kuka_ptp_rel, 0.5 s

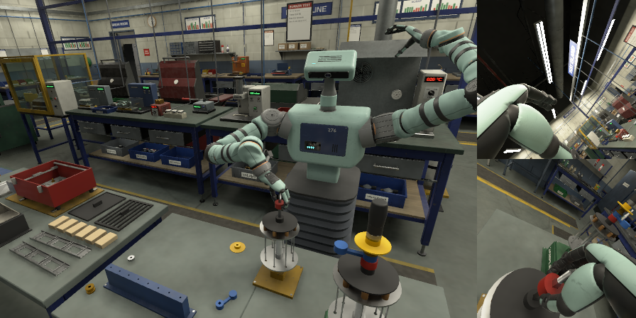R joints 61 47 -40 107 111 -88 30, 444 -65 326, -14 7 -99, 45 89 0, 24, tips 12 21 104, 20 56 105, 5 59 105. L joints 117 71 27 120 152 -54 76, -152 209 791, -39 -78 -50, 25 43 -87, 81, tips 13 10 103, 18 -89 104, 3 -90 105. Torso joints 315. Base. Camera 1185 167 812, -82 -42 -39, -44 90 -4

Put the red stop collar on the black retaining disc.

R: PTP_REL {A1 -4.58, A2 -2.08, A3 -0.41, A4 -4.34, A5 1.06, A6 2.40, A7 -5.21}
R: GRIP(9.4)
